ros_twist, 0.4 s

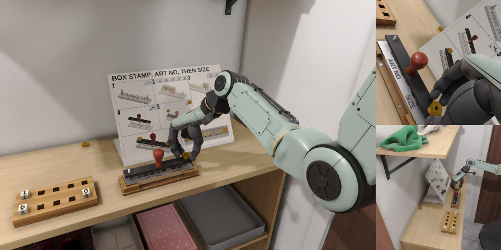R 544 245 68, -1 -2 -100, 60 80 -2, 29, tips 19 32 149, 31 80 150, 8 80 150, -14 49 79. Camera -139 291 508, 89 -6 -45, -6 -100 3

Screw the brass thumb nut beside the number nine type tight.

twist: {linear: {x: -0.001, y: 0.002, z: -0.001}, angular: {x: 0.00, y: 0.00, z: 1.30}}
gripper: {position: 0.028}
thumb: {thumb_x: 0.000, thumb_y: 0.000, thumb_z: 0.000}
index: {index_x: 0.000, index_y: 0.000, index_z: 0.000}
middle: {middle_x: 0.000, middle_y: 0.000, middle_z: 0.000}
ring: {ring_x: 0.000, ring_y: 0.000, ring_z: 0.000}
